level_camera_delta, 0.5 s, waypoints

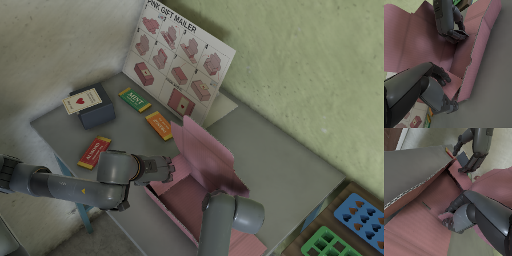R 73 1000 544, 19 97 15, -64 1 77, 0, tips 17 40 123, 24 53 125, 6 53 123, -13 53 121. L -113 941 631, -20 90 39, -95 -8 -31, 51, tips 17 -13 124, 27 -80 125, 6 -81 124, -16 -81 121. Base. Camera 1024, 0 75 66, 100 0 0

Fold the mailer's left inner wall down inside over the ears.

R501514498499500501500t504526488i499483493m500494497r500497499 L500513498515492474501t500500500i500500500m500500500r500500500
